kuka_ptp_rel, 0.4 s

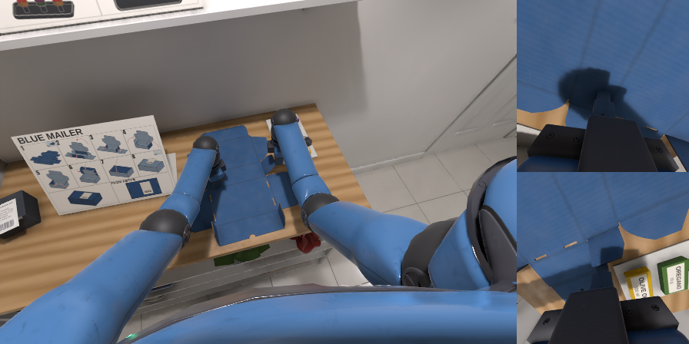R joints 1 26 66 0 -92 -81, 591 -227 62, 1 0 -100, 98 -18 1, 0. L joints -21 36 41 0 -77 -55, 587 21 15, 1 0 -100, -97 -23 -1, 0. Torso joints 830. Base. Camera 90 -16 861, 51 -13 -85, -25 -97 0

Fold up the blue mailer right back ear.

R: PTP_REL {A1 -2.65, A2 -0.21, A3 1.32, A4 -0.03, A5 -1.11, A6 2.64}
R: GRIP(1.0)
L: PTP_REL {A1 0.06, A2 -0.07, A3 0.13, A4 0.03, A5 -0.05, A6 -0.06}
